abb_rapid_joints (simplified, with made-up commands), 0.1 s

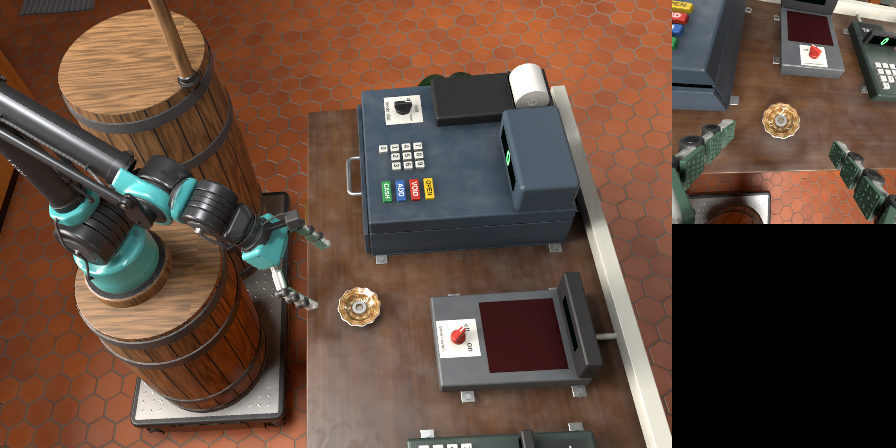R joints -66 -11 119 10 52 163, 390 445 135, 12 62 -78, 98 -18 1, 116. Camera 937 561 1156, -54 -7 -84, 2 100 -10
MoveAbsJ [-65.7,-11.1,119.2,10.4,52.2,162.5], v10, fine, tool0;
g_MoveTo 116.0;

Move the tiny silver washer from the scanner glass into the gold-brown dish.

Stop;
